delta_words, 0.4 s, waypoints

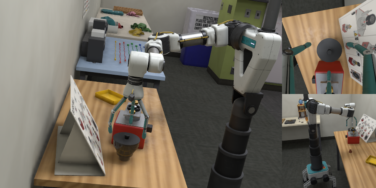R 37 631 1336, 0 100 0, -82 0 58, 143, tips 0 -78 200, 67 39 200, -68 39 200. Base. Camera 772, 5 33 94, 99 -14 0

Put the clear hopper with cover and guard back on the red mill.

R left 2 down 57 near 1 tipaway 0 open 1t500500500i500500500m500500500
